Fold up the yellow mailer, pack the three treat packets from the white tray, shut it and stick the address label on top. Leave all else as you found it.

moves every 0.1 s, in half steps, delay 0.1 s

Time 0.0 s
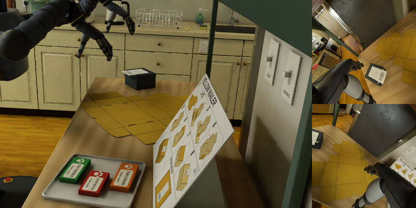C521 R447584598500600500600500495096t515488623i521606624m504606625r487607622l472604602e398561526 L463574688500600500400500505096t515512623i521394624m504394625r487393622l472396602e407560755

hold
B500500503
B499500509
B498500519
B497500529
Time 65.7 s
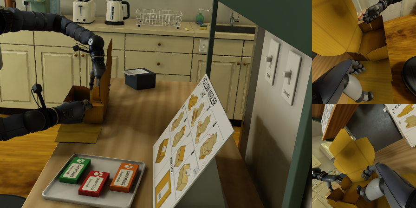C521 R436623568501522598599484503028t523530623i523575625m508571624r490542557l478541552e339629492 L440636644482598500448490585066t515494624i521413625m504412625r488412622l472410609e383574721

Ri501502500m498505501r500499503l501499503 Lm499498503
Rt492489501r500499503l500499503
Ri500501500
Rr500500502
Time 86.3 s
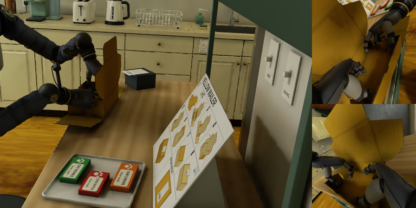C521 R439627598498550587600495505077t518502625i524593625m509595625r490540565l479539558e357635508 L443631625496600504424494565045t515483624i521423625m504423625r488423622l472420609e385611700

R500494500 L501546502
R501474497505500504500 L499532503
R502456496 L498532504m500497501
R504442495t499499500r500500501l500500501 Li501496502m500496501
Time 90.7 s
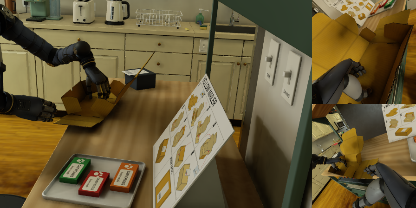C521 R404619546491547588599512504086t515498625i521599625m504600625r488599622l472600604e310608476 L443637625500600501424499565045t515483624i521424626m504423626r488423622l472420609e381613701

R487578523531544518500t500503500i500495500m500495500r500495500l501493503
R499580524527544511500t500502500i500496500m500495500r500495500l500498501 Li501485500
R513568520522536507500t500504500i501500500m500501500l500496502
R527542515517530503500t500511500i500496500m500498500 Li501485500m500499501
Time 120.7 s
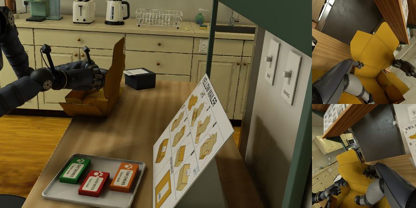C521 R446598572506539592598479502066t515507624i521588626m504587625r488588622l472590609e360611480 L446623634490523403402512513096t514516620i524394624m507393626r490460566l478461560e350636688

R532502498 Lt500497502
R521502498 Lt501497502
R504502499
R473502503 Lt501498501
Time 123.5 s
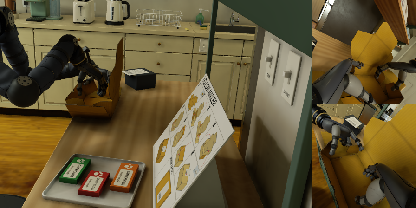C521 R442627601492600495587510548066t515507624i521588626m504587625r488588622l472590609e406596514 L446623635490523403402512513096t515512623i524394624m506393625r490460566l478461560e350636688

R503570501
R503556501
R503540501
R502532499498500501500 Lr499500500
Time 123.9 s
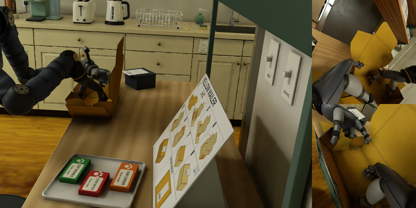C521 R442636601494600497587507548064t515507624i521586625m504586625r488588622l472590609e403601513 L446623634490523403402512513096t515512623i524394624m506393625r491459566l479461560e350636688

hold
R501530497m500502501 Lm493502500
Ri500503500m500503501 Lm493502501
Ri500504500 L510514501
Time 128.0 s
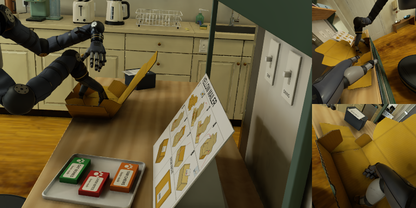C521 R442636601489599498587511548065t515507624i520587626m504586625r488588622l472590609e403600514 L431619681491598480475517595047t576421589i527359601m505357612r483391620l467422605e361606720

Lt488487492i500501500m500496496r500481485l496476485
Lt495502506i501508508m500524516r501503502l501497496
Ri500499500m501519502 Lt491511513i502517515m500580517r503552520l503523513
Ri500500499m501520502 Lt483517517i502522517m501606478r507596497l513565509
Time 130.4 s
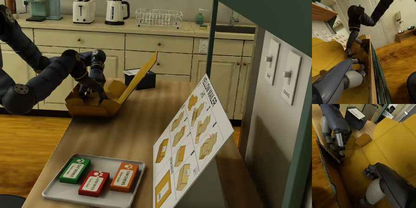C521 R442636601489599497587511548067t515507624i521589625m504587625r488588622l472590609e403600514 L434641641485592463475532591000t533422594i528390621m506460564r490462559l478462555e365624700

L545486542504502499500
L550478568506502498500
L532480584508502497500
Rm500518502 L511470584512488507500
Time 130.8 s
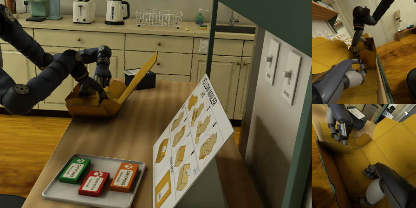C521 R442636601489599497587511548066t515507624i521588625m504587625r488588622l472590609e403600514 L441638651486593466476530592000t533422594i529390621m506460564r490462559l478462555e370620702

L498448569517464525500
L499436542513450537500
L506436513500446543500
L519444492484446544500
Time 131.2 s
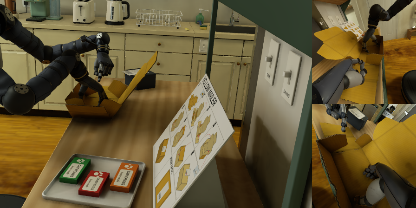C521 R442636601489599497587511548066t515507624i521588625m504587625r488588622l472590609e403600514 L440626664476592469447514584000t533422594i529390621m506460564r490462559l478462555e369613711

L533450478474448544500
L547452462468448543500
L560452446467448541500
L551464451475460534500
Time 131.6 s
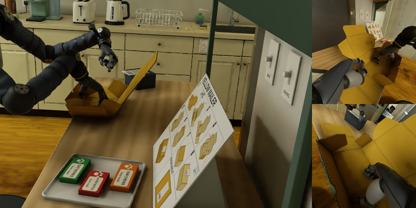C521 R442636601489599497587511548066t515507624i521588625m504587625r488588622l472590609e403600514 L448611655467570437413504550000t533422594i529390621m506460564r490462559l478462555e373613708

L528484474487480516500
hold
hold
hold
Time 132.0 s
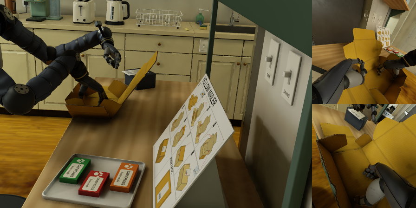C521 R442636601489599497587511548066t515507624i521588625m504587625r488588622l472590609e403600514 L451608651468564430409500542000t533422594i529390621m506460564r490462559l478462555e375613707

hold
L507506503501500502500
hold
hold
Rm501519502
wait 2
Lt500502503i499501501m500500501
Lt499515515i498501501m500502512
Lt494545530i496503502m499490540r500500502l501500501
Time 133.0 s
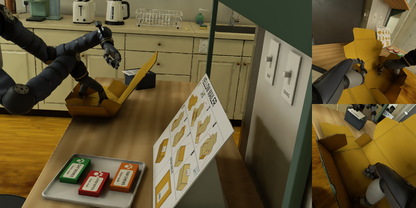C521 R442636601489599497587511548066t515507624i521588625m504587625r488588622l472590609e403600514 L451609651468565431409500542000t533422595i529390621m506460564r490462559l478462555e375613707

Lt487571528i496504502m500459556r500499504l501500502
Lt487569515i496503502m500436546r500498506l501499503
Lt487550501m501444522l501500502
Lt493526496i499501501m502471503
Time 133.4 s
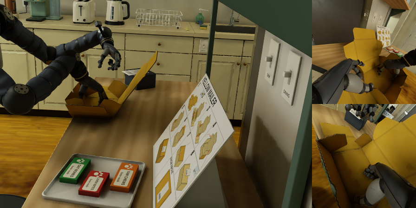C521 R442636601489599497587511548066t515507624i521588625m504587625r488588622l472590609e403600514 L451609651468565431409500542076t521494627i524393624m505413625r490461564l479462557e375613707

Lm501489499l500500501
Lr500500501
L521508481488490503500
L548514449464472507500l500499501
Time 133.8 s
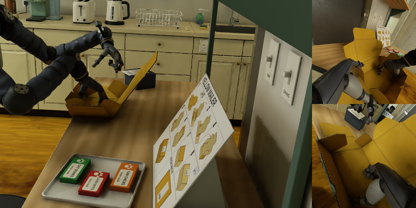C521 R442636601489599497587511548066t515507624i521588625m504587625r488588622l472590609e403600514 L452609651469564430409500541096t516512623i523394624m506394625r490460566l479462558e375614705

L555522434449460510500
L541526443446456512500
L517532467455462511500
L494540492471476507500
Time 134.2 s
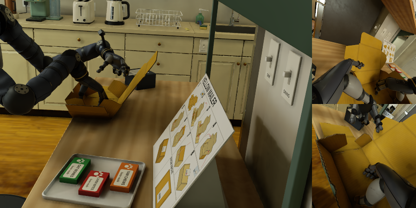C521 R442636601489599497587511548066t515507624i521588625m504587625r488588622l472590609e403600514 L461612637489532406401503513096t516512623i524394624m506394625r490460566l478461559e367628693

L483538504487488506500
L486530504497496509500
L487518502498500508500
L480510499499500506500
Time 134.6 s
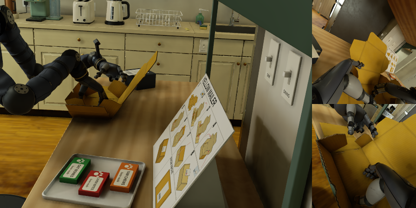C521 R442636601489599497587511548066t515507624i521588625m504587625r488588622l472590609e403600514 L457617637495523403400498505096t516512623i524394624m506394625r490460566l478461559e359632692

L474506498
L472504497
Rm500519501 L472506497m499501501
L473508496501502504500
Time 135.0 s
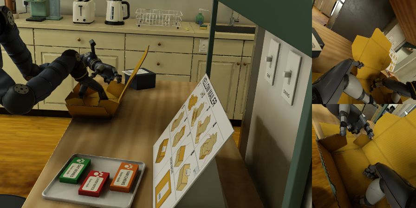C521 R442636601489599497587511548066t515507624i521588625m504587625r488588622l472590609e403600514 L450618637495523403400497504096t516512623i524394624m507393625r490460566l478461559e352633694

L473512496499500503500m499502501
Rm500519502 L474518498499500498500
L483526499499500491500
Rm500518502 L494532499500502486500m498502500
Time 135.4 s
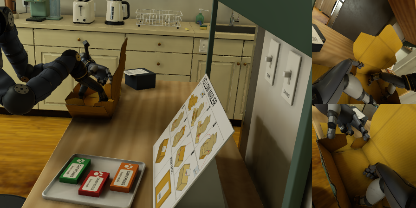C521 R442636601489599497587511548066t515507624i521588625m504587624r488588622l472590609e403600514 L444619636495523403400497504096t516512623i524394624m507393625r490460566l478461559e347634694

L502528499499502488500
L506520501499500496500
Rm501517502 Lt494499500
Lt491499500m496501500
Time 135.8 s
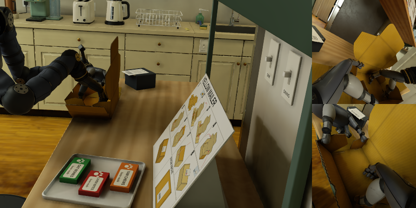C521 R442636601489599497587511548066t515507624i521588625m504588624r488588622l472590609e403600514 L442622636497523403400507504096t522513623i524394624m508394625r490460566l478461559e344636691

Lt490499500m495501500
Rm501516502 L511516498t492491501i500511501m497509500
Rm501516503 L514518496499498503500t493488501i500514501m498513500
L516520494t493487501i500513500m498513500
Rm501515503 L514520496501500502500t493494501i500499500m498502501
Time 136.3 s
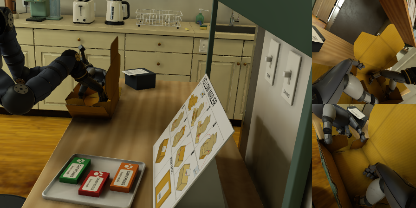C521 R442636601489599497587511548066t515507624i521587625m504588625r488588622l472590609e403600514 L443622635498522402400507503086t523505624i523407625m509402625r490460566l478461559e344636690

L512520497t493481501i500507501m497510501r500499498l501500499
L511520495501500502500t494466498i499516500m497518499r500500497l501500497
L512520497500500500500t495457493i499523499m496524497
L512520497t496468492i499518498m496523497r500500497l501500497
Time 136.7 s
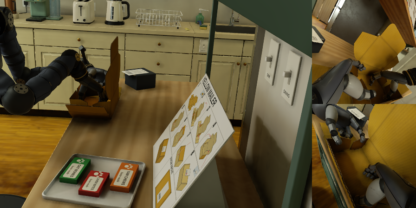C521 R442636601489599497587511548066t515507624i521587625m504588625r488588622l472590609e403600514 L444623635499523403400508503060t523487625i523414626m510408625r490460564l479461558e345636690

L512520497499502503500t496491497i500505499m497512499r500500497l501500498
L509520496499502503500t496512503i500494500m497503500r500500497l500500498
L508520497501500502500t496522505i501489501m497497501r500500497l500500498
L511520498501500502500t496524505i501489501m497494502l500500498
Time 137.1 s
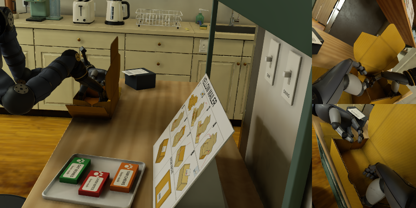C521 R442636601489599497587511548066t515507624i521587625m504587625r488588622l472590609e403600514 L446623635499522403401511503023t521462621i523426625m509422623r490460561l479461555e346637688

L511522498t494522503i501492500m497493501r500499497l500499498
L512522499499502503500t493518502i500495500
R502530499 L513522501t492515501i500496500m497494501r499498499
L512522499501500502500t491514501r499499501l500499501
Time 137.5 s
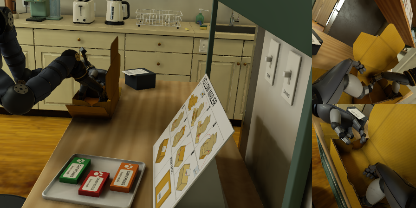C521 R442636601489599497587511548066t515507624i521587625m504588625r488588622l472590609e403600514 L447623634500522402401513503047t524478624i523416625m509417624r491459558l479460552e347637688

L512522499t491513500i500498500r500499503l500500502
Li500498500m497497500r500500503l500500503
Rm500515502 L506522498t490511500r500500503l501501503
L506522494r500501503
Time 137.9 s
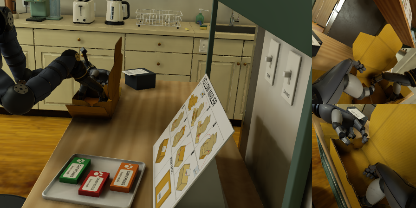C521 R442636601489599497587511548066t515507624i521587625m504588625r488588622l472590609e403600514 L447623634500523403401514503054t525483624i523413626m509414625r490459560l478460554e347637687

L506522491t490510500l501501502
L506522491r500501502
L506522494
L507522496t490508500m497499500r500500501l500500501
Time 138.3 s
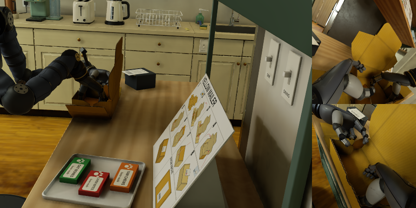C521 R442636601489599497587511548066t515507624i521587625m504588625r488588622l472590609e403600514 L447623633500523403401514503059t525486625i523412626m509413625r490460563l479461557e347637687

hold
Lr500500501
hold
R502518499m501514502
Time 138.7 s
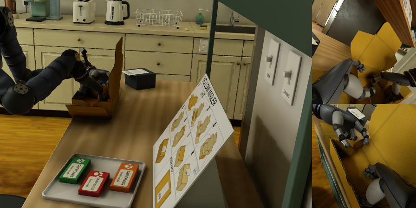C521 R442636601489599497587511548066t515507624i521587625m504588625r488588622l472590609e403600514 L447623632500523403401514503060t525488625i523412626m509413625r490460564l479461558e348637687

R502496499 L506524501500500500500
R504466499
R508434502m500508501 L504524499500502500500
R508414502501500504500m499492499 L502524499500502500500
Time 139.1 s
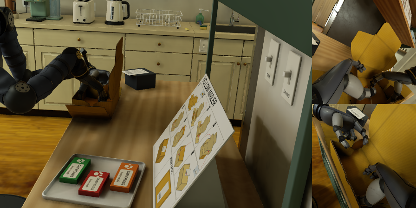C521 R442633600486599496586514548072t515507624i521587625m505600627r488588622l472590609e404598515 L448623633501522403401515503061t527488625i523412626m509412625r490460565l479461558e347638686

R507408500m499488498e522450504 Ll500500501
R505410489508502502500m500488498e513456491
R502412474522504500500m500494499e494476463
R502422456531504499500e477492436
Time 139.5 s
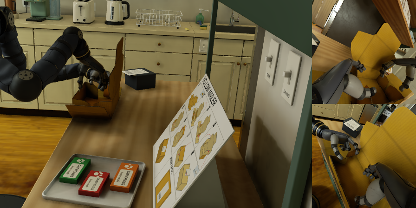C521 R443613600485599499587514548067t515507624i521587625m504590626r488588622l472590609e408589515 L448623633500522402401516503061t528488625i523412626m509412625r490460565l479461559e347638686

R500432442532504498500 L501524497501500502500
R498452436533506499500
R498472436532508500500
R498488436533508502500
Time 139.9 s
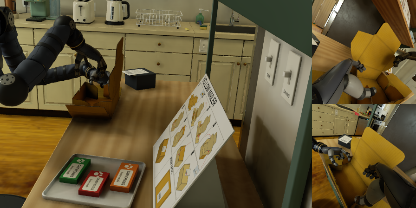C521 R442597589487596523588501547066t515506624i521587625m504588625r488588622l472590609e401589500 L448623632501522403401516503061t528488625i523412626m509412625r490460565l479461559e347638686

R498494436536508503500
R496498433536508503500 L502522499
R493500432534508504500
R492504431534508504500
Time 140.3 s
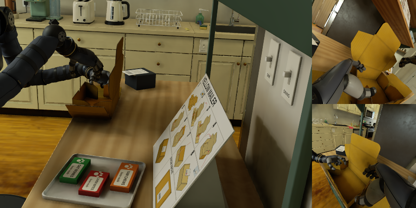C521 R440594573488585551592489539066t515506624i521587625m504588625r488588622l472590609e380596480 L448623633501522403401516503061t528488625i523412626m509412625r490460565l479461559e347638686

R491506429534510504500
R490512425534508501500
R487518420535504498500
R486528418534502497500e393488463
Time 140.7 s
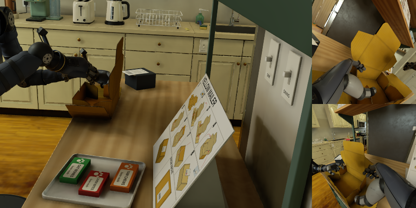C521 R438595560491571570594482530066t515506624i521587625m504588625r488588622l472590609e363596471 L448623633501522403401516503061t528488625i523412626m509412625r490460565l479461559e347638686

R484534422533502495500
R484542429531502496500
R487554441530498494500
R490570456526494492500
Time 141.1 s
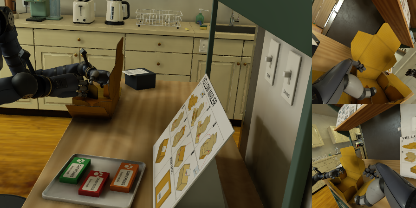C521 R434600543495552585593472522066t515506624i521587625m504588625r488588622l472590609e342597467 L448623633501522403401516503061t528488625i523412626m509412625r490460565l479461559e347638686

R494592470519488489500
R499602484514486488500
R504594502509490492500
R506572516504494492500e510540537
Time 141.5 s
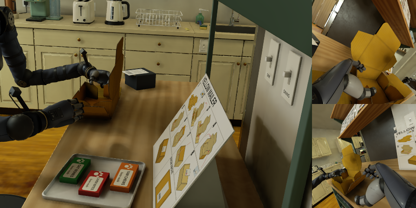C521 R432620535493537592589460523066t515506624i521587625m504588625r488588622l472590609e337619481 L448623632501522403401516503061t528488625i523412626m509412625r490460565l479461559e347638686

R505546526
R506520534501498497500
R506496542
R505486540
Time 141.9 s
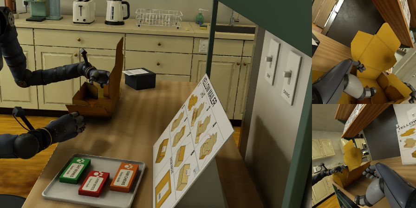C521 R432628541492536593587456524066t515506624i521587625m504588625r488588622l472590609e338624486 L448623632501522403401516503061t528488625i523412626m509412625r490460565l479461559e347638686

R503490522
hold
hold
hold
